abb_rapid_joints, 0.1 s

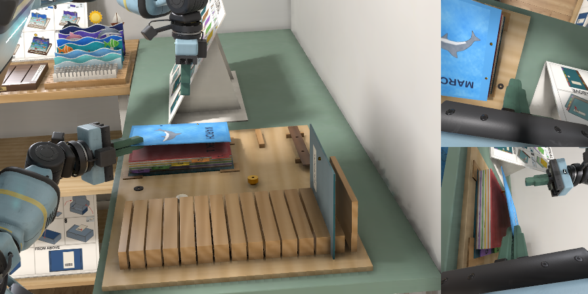R joints 31 0 -75 104 116 43 -30, 329 197 71, 79 61 -8, 3 10 100, 1. L joints 106 71 -83 112 88 -91 41, 435 379 119, -9 0 -100, 0 100 0, 0. Torso joints 372. Base. Camera 446 -1199 628, 4 92 -38, 100 -6 -5
T_ROB_R: MoveAbsJ [31.5,0.3,-75.5,104.2,115.6,42.6,-30.4], vmax, fine, tool0;
T_ROB_R: g_MoveTo 1.2;
T_ROB_L: MoveAbsJ [106.2,71.3,-82.6,112.2,87.7,-90.7,40.6], vmax, fine, tool0;
T_ROB_L: g_MoveTo 0.0;
Set_torso [372.4];
Set_base [0.0,0.0,0.0];

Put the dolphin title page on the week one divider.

T_ROB_R: MoveAbsJ [31.5,0.4,-75.6,103.4,115.3,42.5,-30.5], vmax, fine, tool0;
T_ROB_R: g_MoveTo 0.2;
T_ROB_L: g_MoveTo 0.3;
Set_base [0.0,-0.1,0.0];
